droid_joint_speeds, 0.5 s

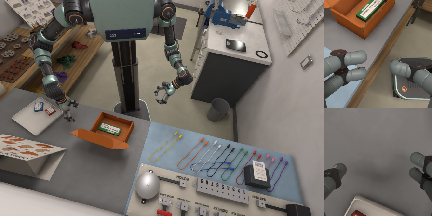R joints -22 50 109 51 -78 28, 333 -404 965, 3 10 -99, 97 -25 0, 85, tips 0 -52 146, 12 50 147, -12 51 147. L joints -3 16 111 64 -96 15, 399 125 1070, 2 -75 -67, -100 0 -3, 26, tips 0 22 129, 12 -21 131, -12 -21 131. Torso joints 921. Base. Camera 1003 -99 1914, -51 24 -83, 28 96 10

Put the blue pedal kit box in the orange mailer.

[-0.75, 0.87, -0.52, 1.03, 1.04, -0.80, 0.32, 0.000, 0.000, 0.000, 0.000, 0.000, 0.000, 0.000, 0.000, 0.000, 0.00, 0.00, 0.00, 0.00, 0.00, 0.00, 0.79, 0.000, 0.000, 0.000, 0.000, 0.000, 0.000, 0.000, 0.000, 0.000, 0.000, 0.000, 0.000, 0.000]
